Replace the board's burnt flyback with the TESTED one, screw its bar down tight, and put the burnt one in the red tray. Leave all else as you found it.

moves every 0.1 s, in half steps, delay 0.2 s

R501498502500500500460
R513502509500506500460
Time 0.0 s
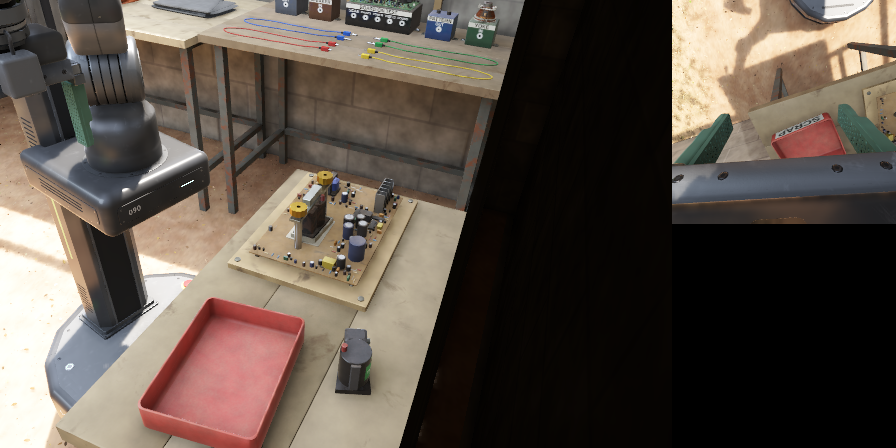C537 R425569367500600500559500581110e410479453

R529510519500516500460
R554516532500528500500
R576522544500542500460
R589528550500548500460
R591530553500550500469
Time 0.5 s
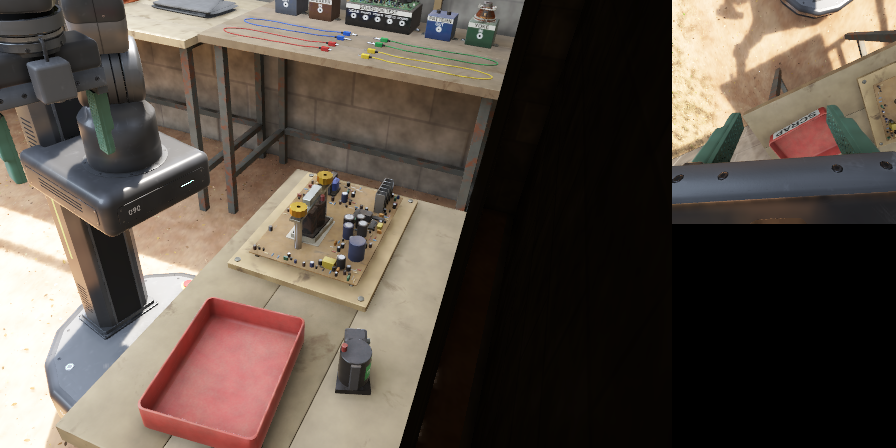C537 R433572372500600500571500570076e411479454

R591528553499550498500
R591528553499552498500
R593530552500552500500
R593530552502550499500
R593530552501550497500
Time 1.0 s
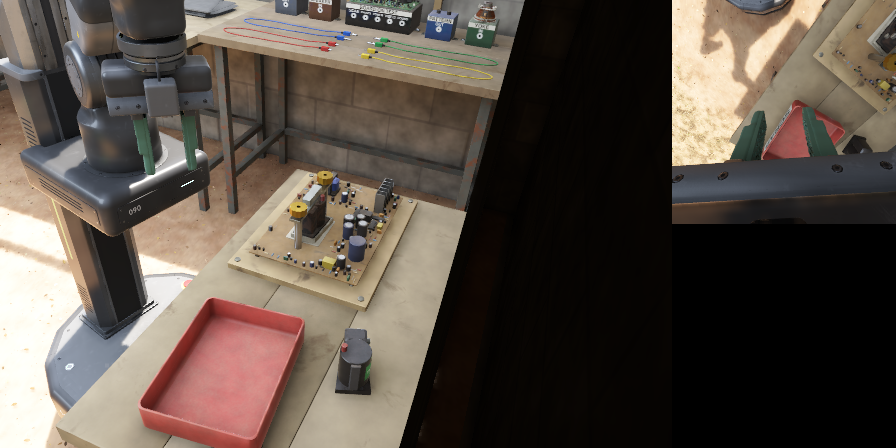C537 R458580386499600500595501530038e417479457

R593528552499552498500
R591530553499550498500
R590530551501550497500
R575528542502544499500
R556526531502532499500
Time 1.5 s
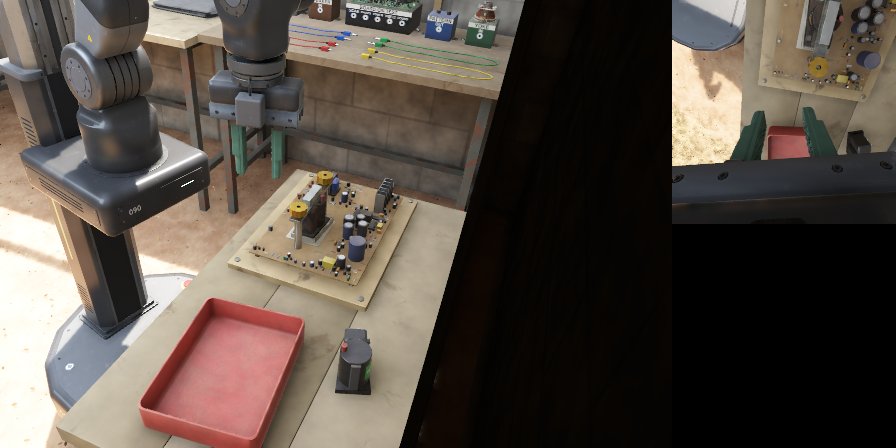C537 R486589401499600500598501478038e431482457

R531518518499518498500
R512506507
hold
R497498499502500499500
hold
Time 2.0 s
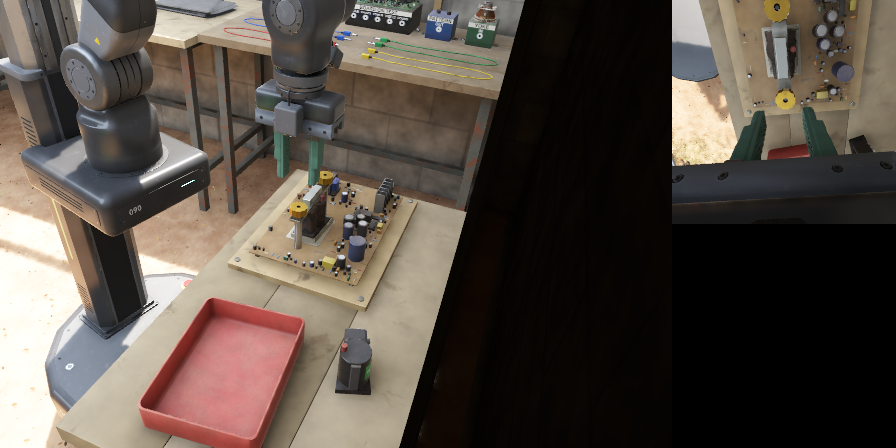C537 R494593405499600500593500463038e436484457

hold
R498510501
R500528500
R500542500
R500550500
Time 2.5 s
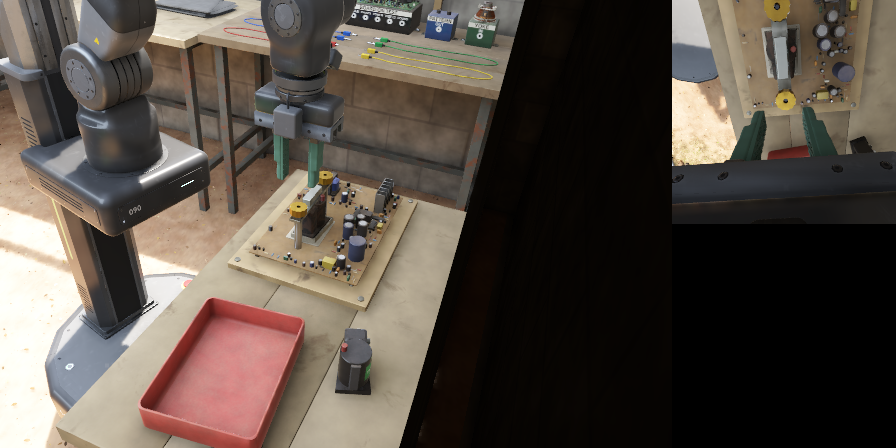C537 R494595405500600500593500463038e437484457

R500544500
R500532500
R498522501
R497518502
R497512502
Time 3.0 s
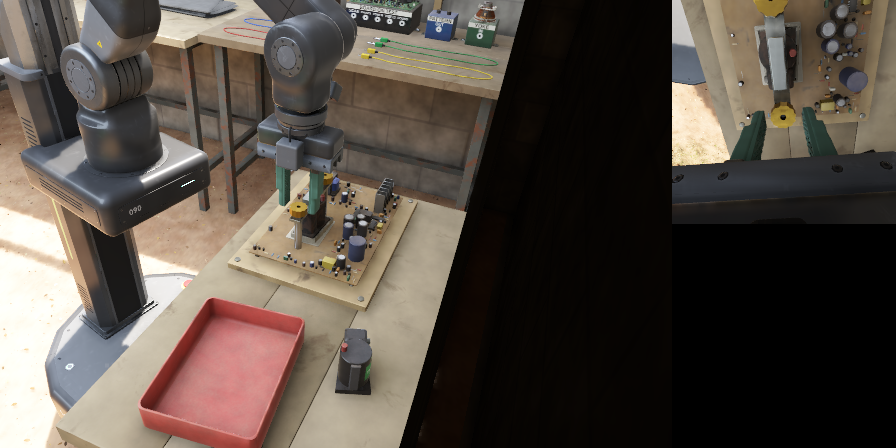C537 R494606405500600500593501463038e443487453

R498504501
hold
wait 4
R497498502
hold
hold
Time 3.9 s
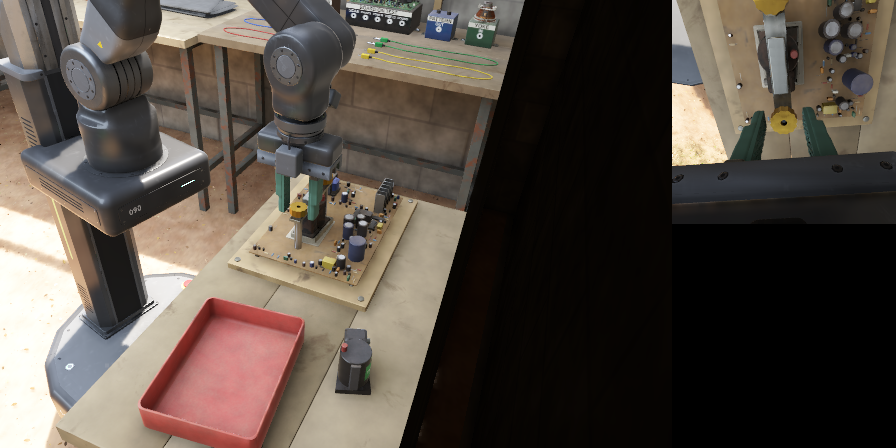C537 R494608405500600500593500463038e444488452

R498498501500500500462
hold
hold
hold
hold
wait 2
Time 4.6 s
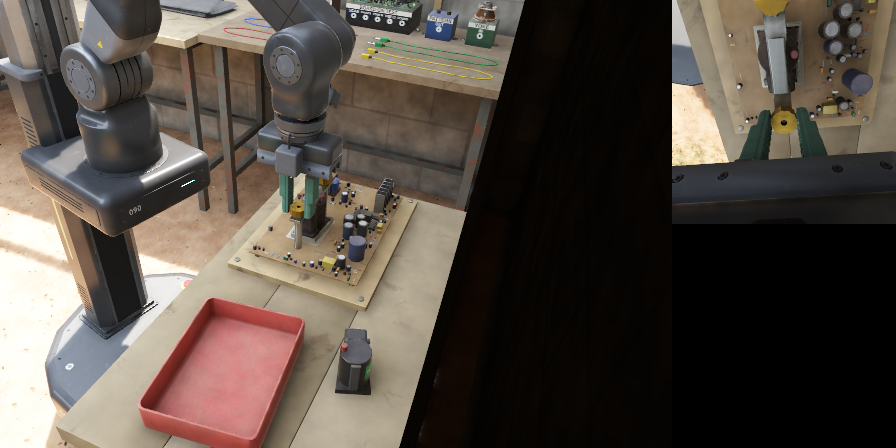C537 R494608405500600500593500463025e444488452

R496498500500470500500
R496498500500424500500
R496498500500396500500
R497498502500388500500
R497498502500386500500
R497496502500384500500
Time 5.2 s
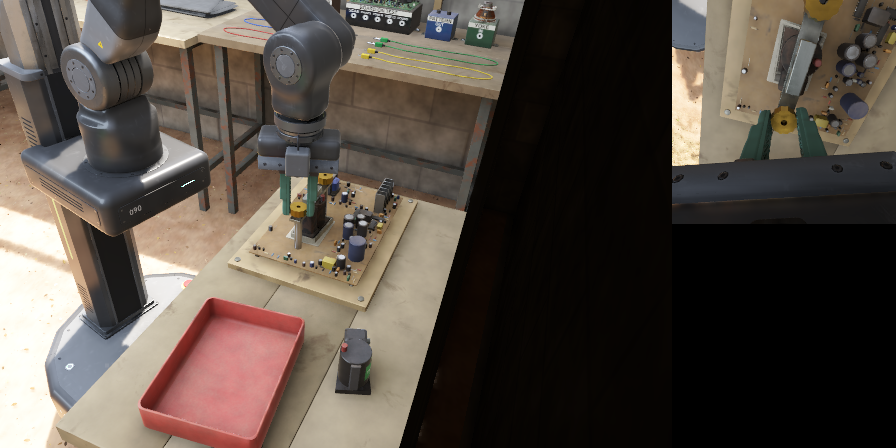C537 R494608405500600500600500509025e444488452

R497496502500384500500
R497496502500386500500
R497496502500386500500
R497496502500386500500
R497496502500386500500
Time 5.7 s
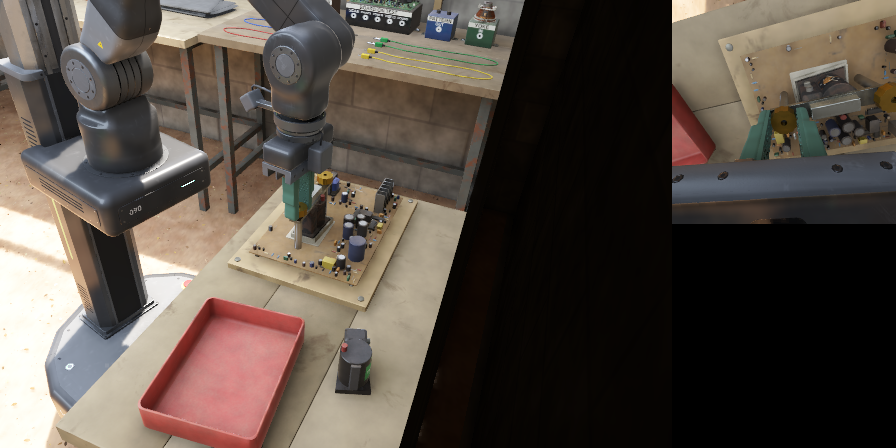C537 R494608405500600500541500591025e444488453

R497496502500384500500
R497496502500384500500
R497496502501386502500
R497494502501386502500
R497494502501386502500
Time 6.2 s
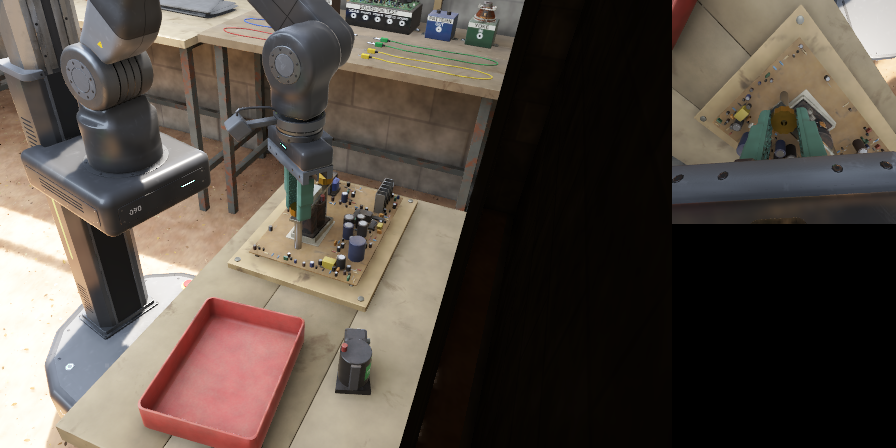C537 R494608405500600500440500580025e444488453

R497494502500386500500
R497494502500384500500
R497494502501384502500
R497494502500386500500
R497494502500416500500
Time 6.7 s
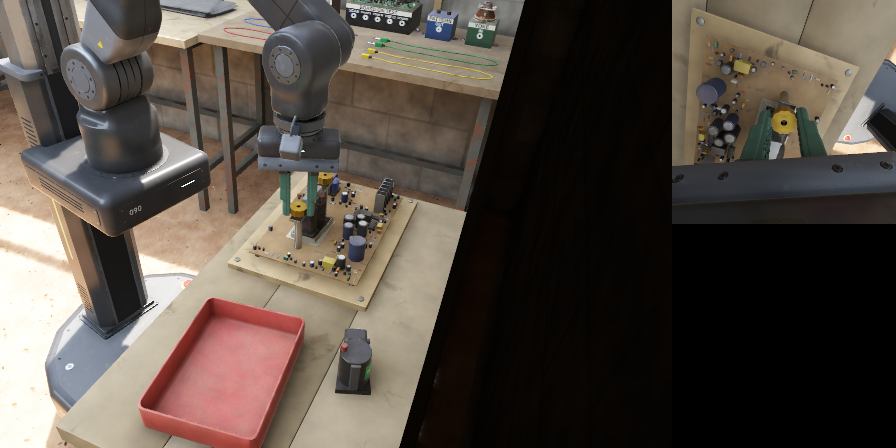C537 R494608404500600500401500487025e444488453

R497494502500460500500
hold
hold
R498498501
hold
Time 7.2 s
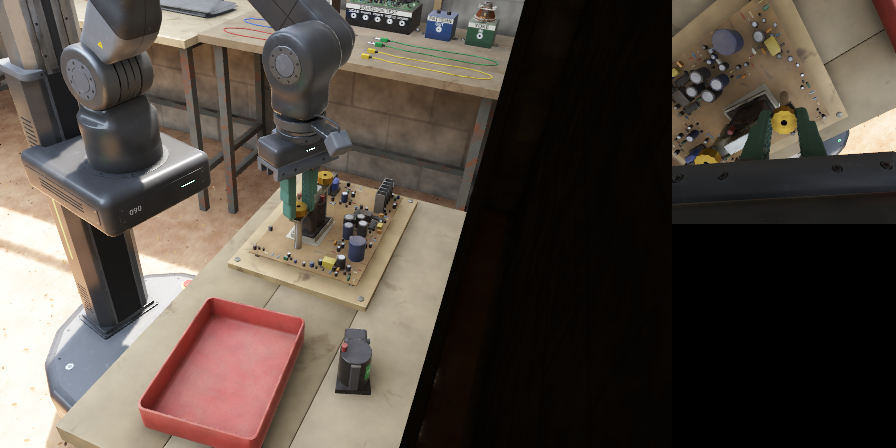C537 R494608405500600500426500433025e444488452

hold
hold
hold
R498498501500500500510
R498498501500500500505
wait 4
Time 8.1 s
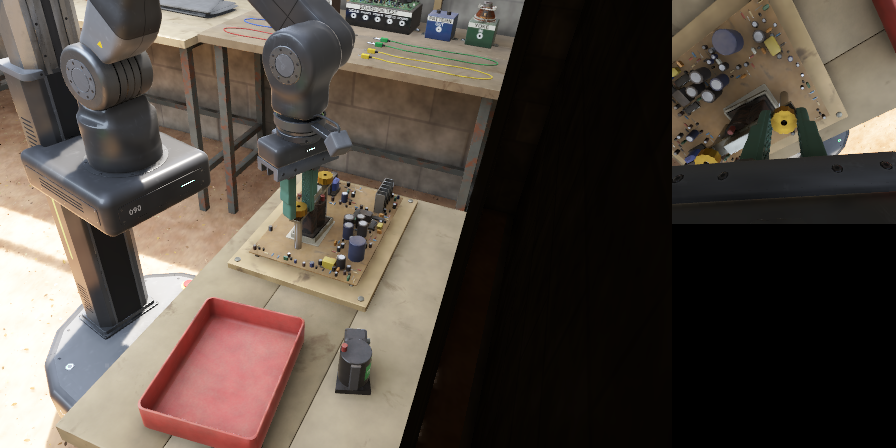C537 R494608405500600500426500433025e444488452

R497498502500522500500
R497496502500568500500
R497496502500602500500
R498496501500614500500
R498498501500616500500
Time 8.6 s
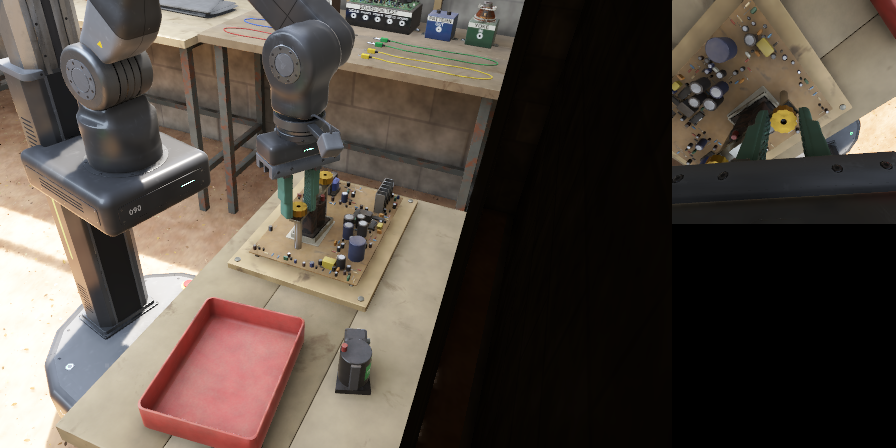C537 R494608405500600500412500452030e444488453

R498498501500616500500
R498500501500616500500
R498500501500616500500
R498498501500614500500
R498498501500614500500
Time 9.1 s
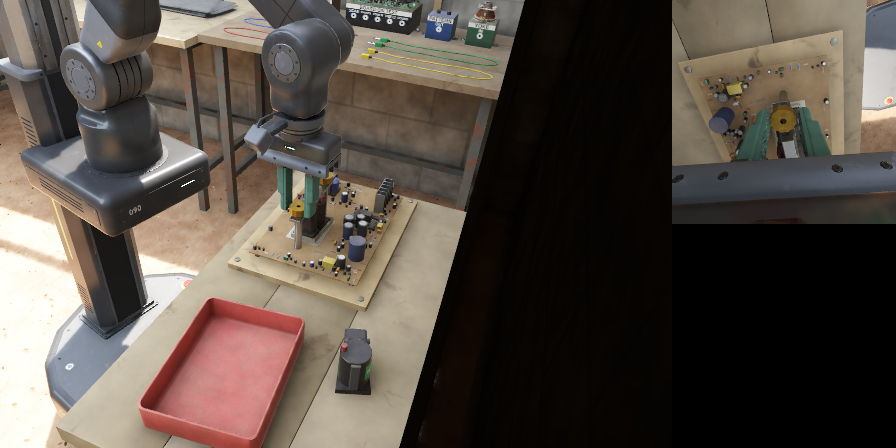C537 R494608405500600500423500563030e443488453

R498498501500616500500
R498500501500616500500
R498500501500616500500
R498498501500616500500
R498498501500616500500
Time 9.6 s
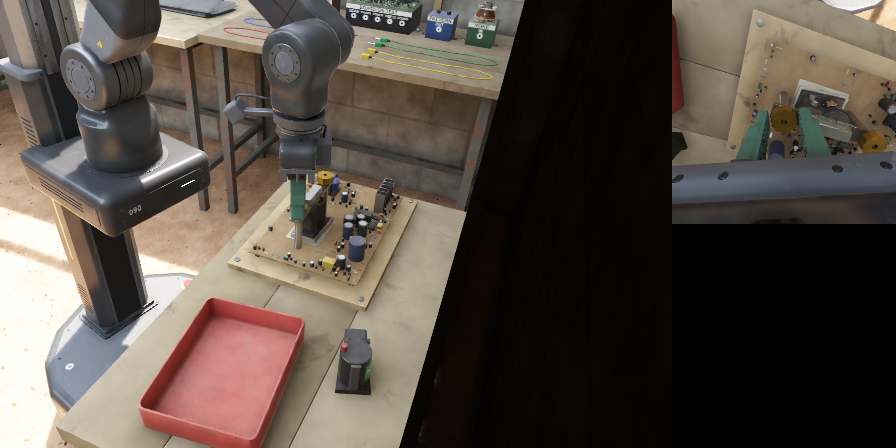C537 R494608405500600500509500600030e443488453

R498498501500616500500
R498500501500616500500
R500500500500616500500
R500498500499616498500
R498498501499616498500
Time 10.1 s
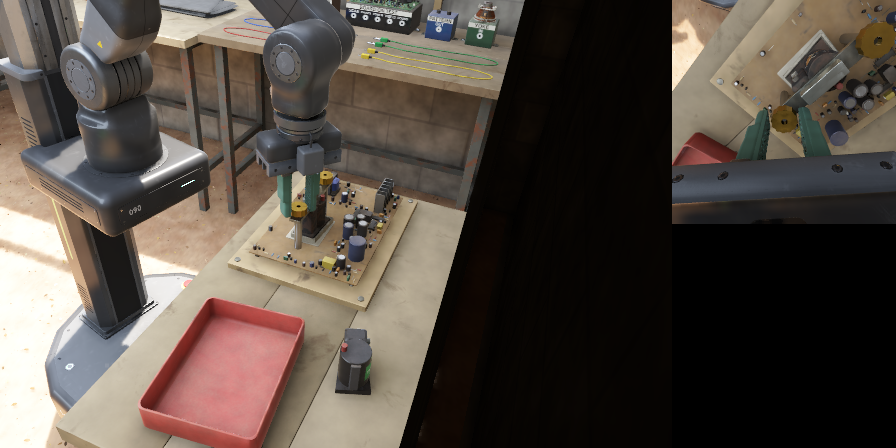C537 R494608405500600500592500538030e444488453

R497498502500616500500
R498500501500616500500
R498500501499616498500
R498498501499614498500
R498498501500614500500
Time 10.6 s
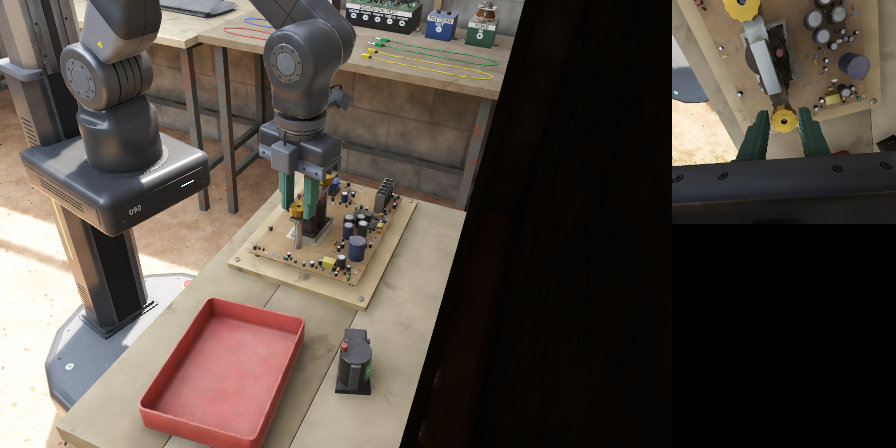C537 R494608405500600500569500428030e444488453

R498498501500616500500
R498500501500594500491
R498498501500548500500
R498498501500514500500
hold
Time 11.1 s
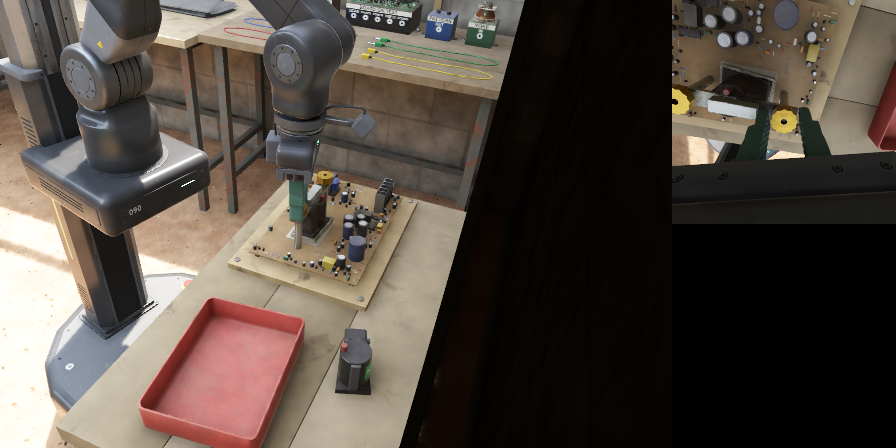C537 R494608405500600500481500402030e444488452

hold
hold
R498500501499478498500
R498498501499432498500
R498498501500398500500
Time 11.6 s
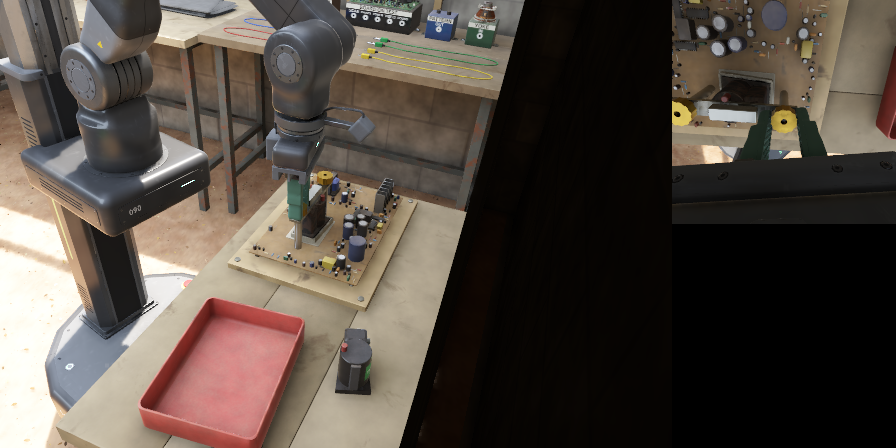C537 R494608405500600500481500402025e444488452

R498498501500386500500
R498498501500384500500
R498498501500384500500
R498498501500384500500
R498498501500384500500
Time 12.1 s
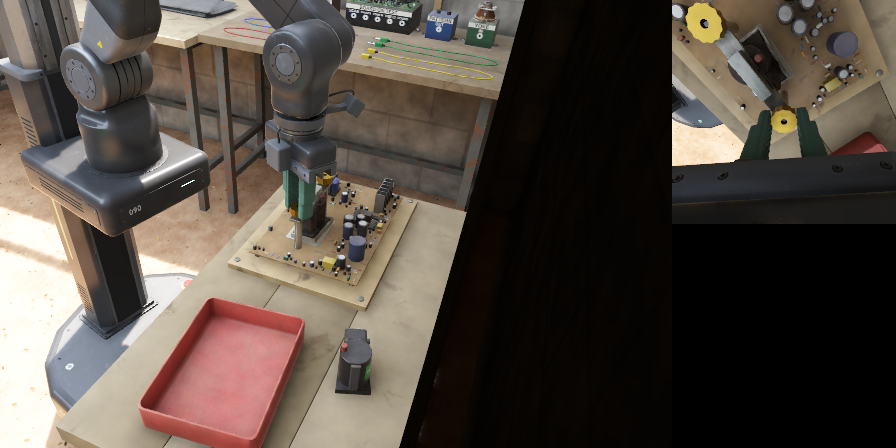C537 R494608405500600500577500436025e444488453

R498498501500384500500
R498498501500384500500
R498498501500384500500
R498498501500384500500
R498498501500384500500
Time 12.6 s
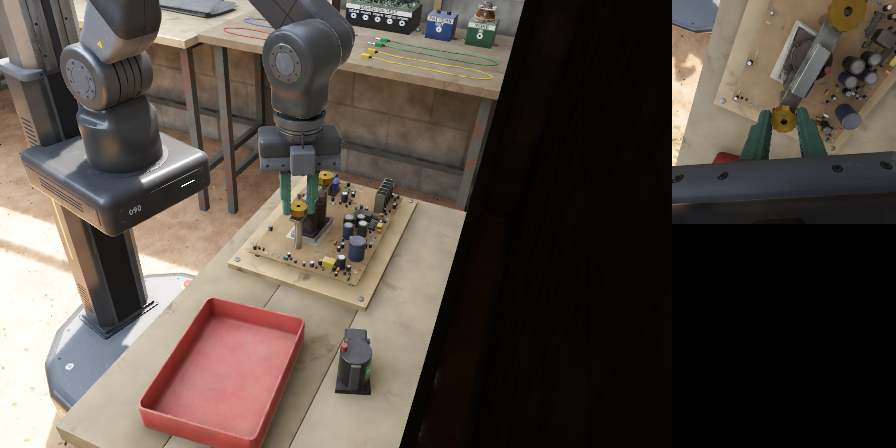C537 R494608405500600500596500529025e444488453

R498498501500384500500
R498498501500384500500
R498498501500384500500
R498496501500384500500
R498496501500384500500
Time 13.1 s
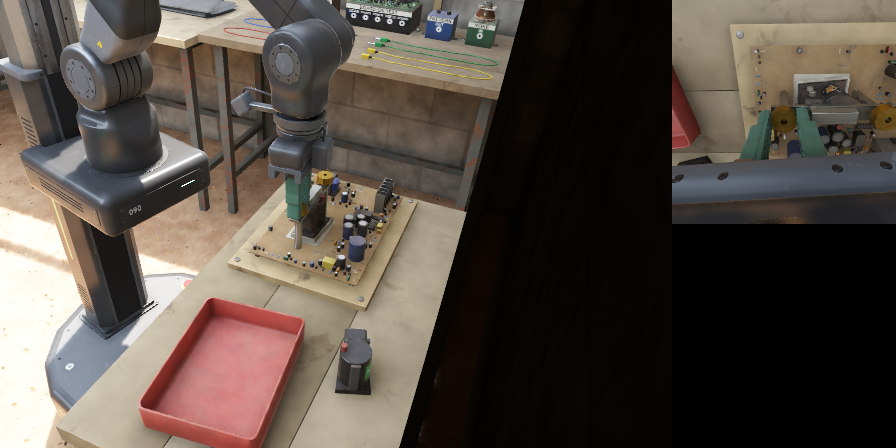C537 R494608405500600500519500598025e444488453

R498496501500384500500
R498496501500384500500
R498496501500384500500
R498496501500384500500
R498496501500384500500
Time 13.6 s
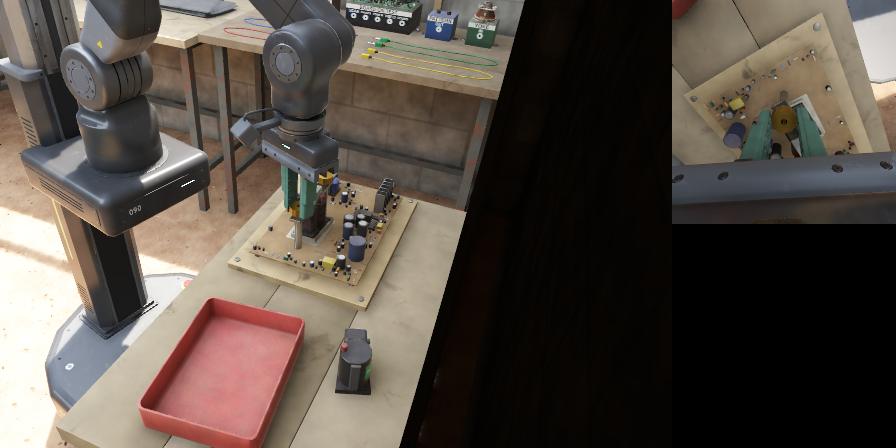C537 R494608405500600500422500563025e444488453

R498496501500384500500
R498496501500384500500
R498496501500386500500
R498496501500406500500
R498496501500452500500
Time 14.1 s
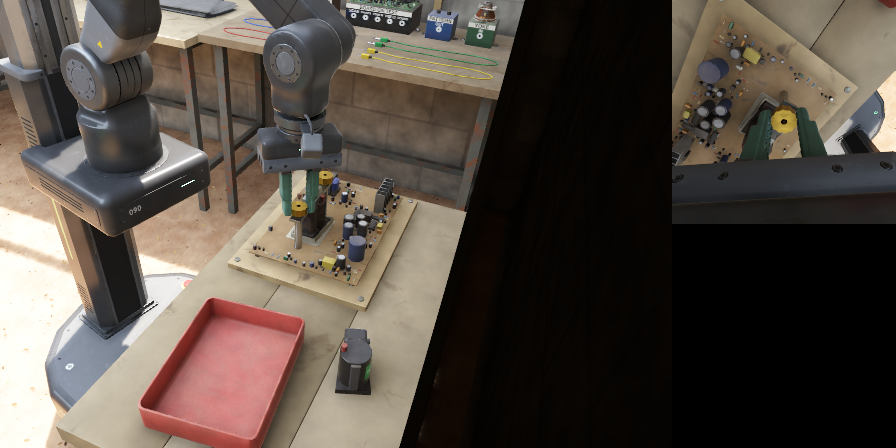C537 R494608405500600500408500460025e444488453

R498496501500486500500
hold
hold
R498496501500500500510
R498496501500500500505
hold
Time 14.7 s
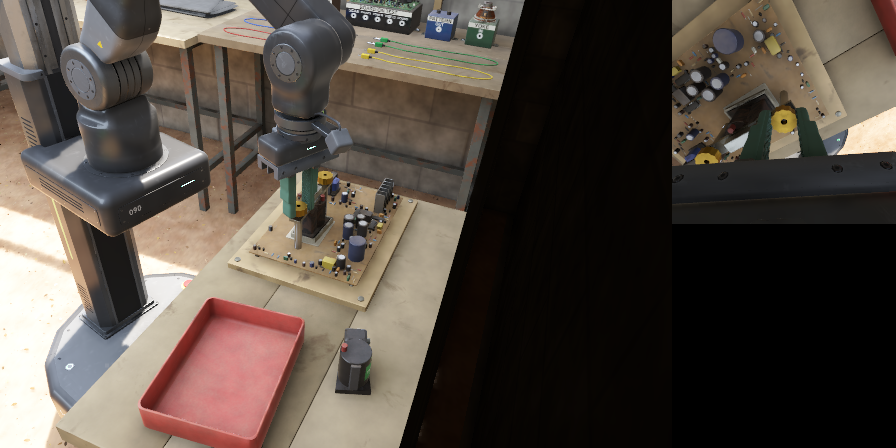C537 R494607405500600500426500433025e444488453

hold
hold
hold
R498500501500522500500
R498500501500568500500
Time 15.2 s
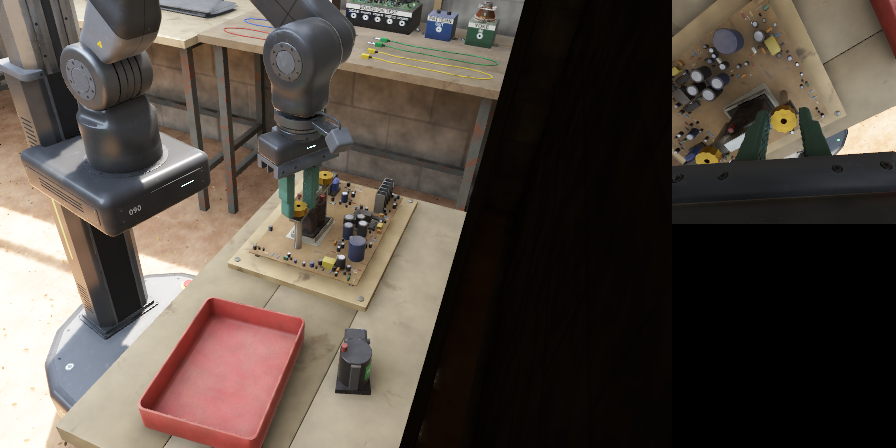C537 R494607405500600500426500433030e443488453

R498498501500602500500
R498498501500614500500
R498500501500616500500
R498500501500616500500
R498500501500616500500
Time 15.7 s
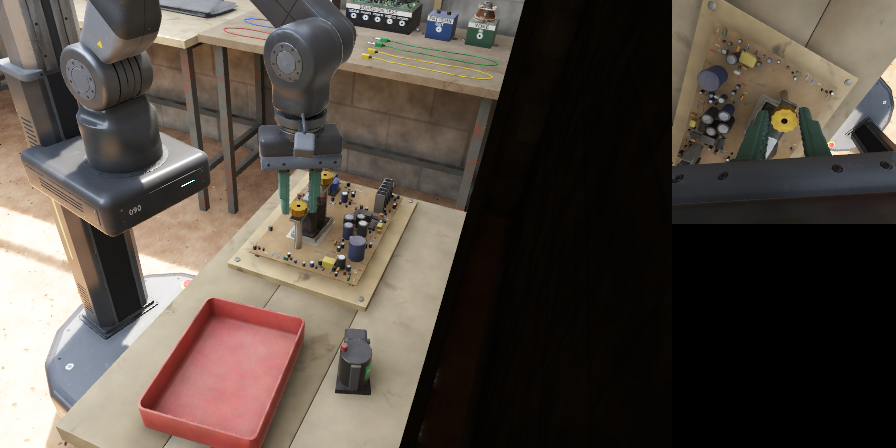C537 R494607405500600500400500492030e444488453

R498498501500616500500
R498498501500616500500
R498498501500616500500
R498500501500616500500
R498500501500616500500
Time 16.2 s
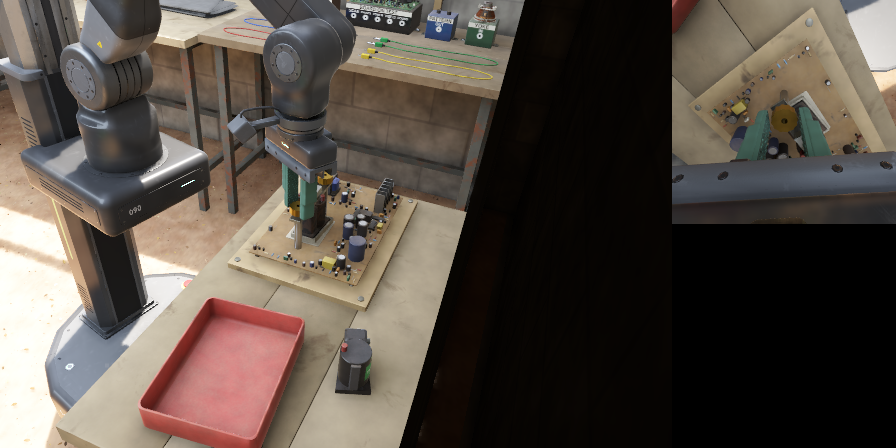C537 R494607405500600500447500585030e444488452

R498500501500616500500
R498498501500616500500
R498498501500616500500
R498498501500614500500
R498500501500614500500
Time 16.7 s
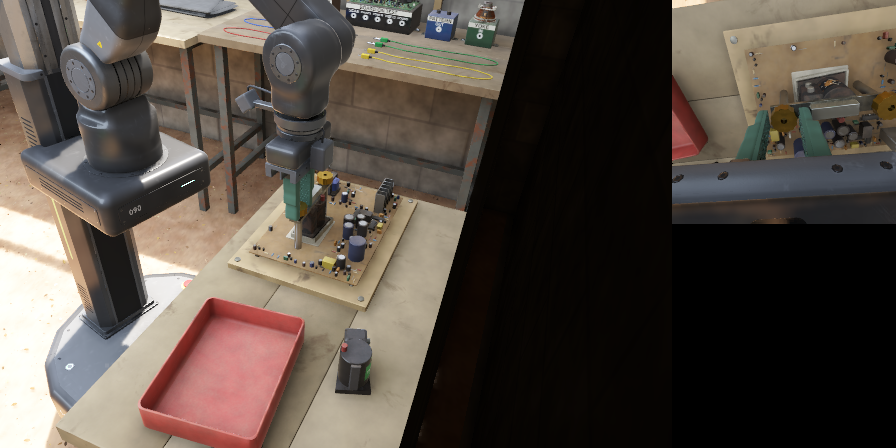C537 R494607404500600500550500586030e444488452

R497500502500616500500
R497500502500616500500
R498498501500616500500
R500498500500616500500
R498500501500616500500
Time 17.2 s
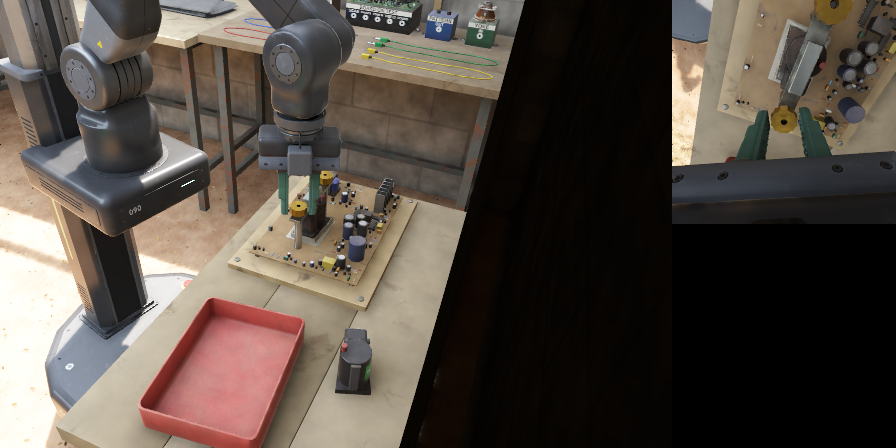C537 R494608405500600500600500496030e444488453

R498500501500616500500
R498498501499616498500
R498498501499616498500
R497498502500616500500
R497500499500594500491
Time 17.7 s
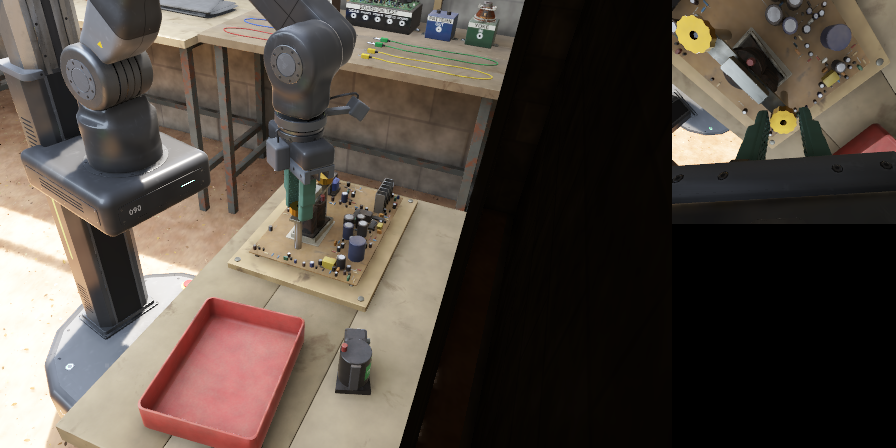C537 R494608404500600500543500410030e444488452

R498500501500548500500
hold
R498498501
hold
hold
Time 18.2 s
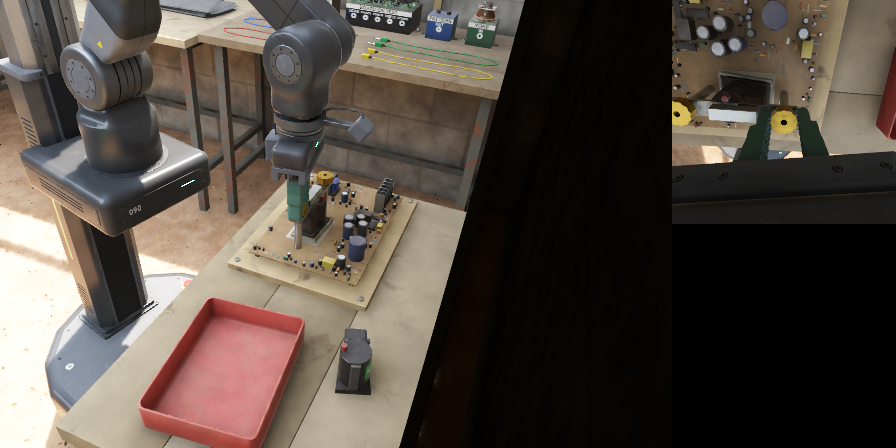C537 R494608405500600500479500402025e444488452

R498498501500478500495
R498498501500432500500
R498498501500398500500
R498498501500386500500
R498498501500384500500
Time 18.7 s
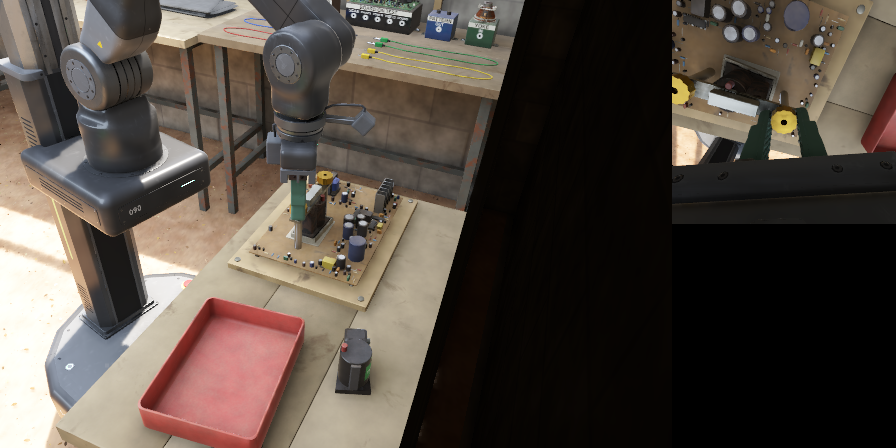C537 R494608405500600500513500401025e444488452

R498498501500384500500
R498496501500384500500
R498496501500384500500
R498496501500384500500
R498496501500384500500
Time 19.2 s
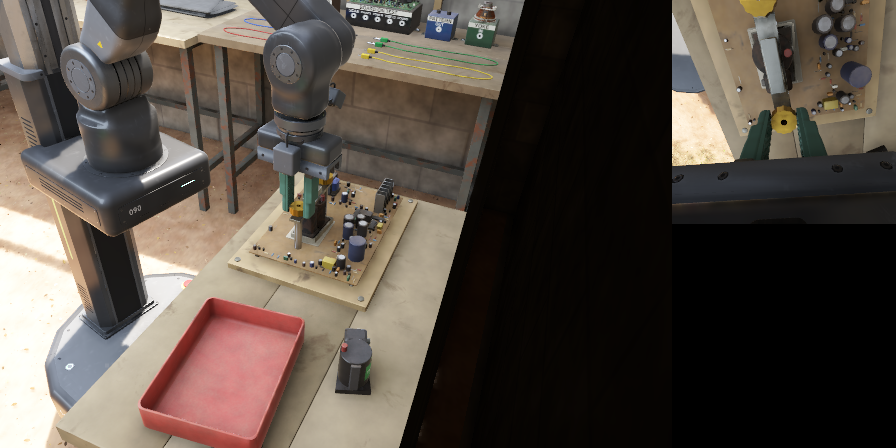C537 R494608405500600500594500465025e444488453

R498496501500384500500
R498496501500384500500
R498496501500384500500
R498496501500384500500
R498496501500384500500
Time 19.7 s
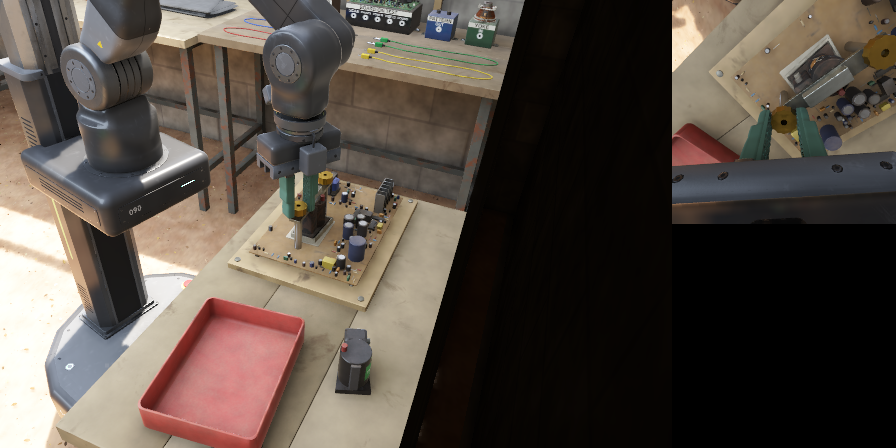C537 R494608405500600500575500567025e444488453

R498496501500384500500
R498496501500386500500
R498496501500386500500
R498496501500384500500
R498496501500384500500
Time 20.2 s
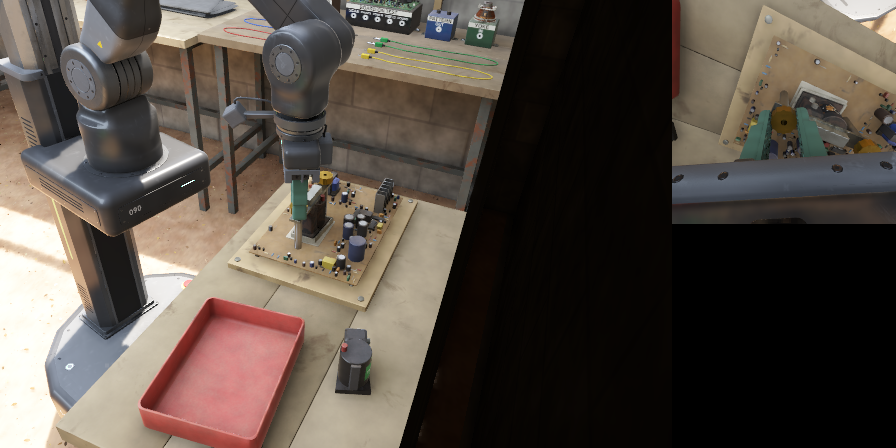C537 R494608405500600500477500597025e444488453

R498496501500384500500
R498494501500384500500
R498494501500384500500
R498494501500384500500
R498494501500384500500
